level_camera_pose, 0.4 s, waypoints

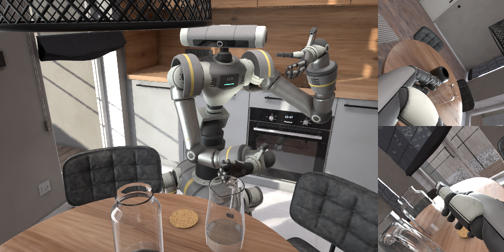R 145 512 830, -28 7 -96, -96 1 29, 0, tips 54 80 67, 20 68 89, 4 71 93, -11 66 89, -26 58 76. L 331 152 1011, -99 4 -10, -11 -38 92, 81, tips 13 10 103, 18 -89 104, 3 -89 105, -11 -90 102, -24 -88 86. Camera 1416, 0 36 93, 100 1 0
R536628458472507404404501529000t500500500i500500500m500500500r500500500l500500500 L583538503401504490489462592081t500500500i500500500m500500500r500500500l500500500

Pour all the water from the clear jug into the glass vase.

R533628448469499405405500531000
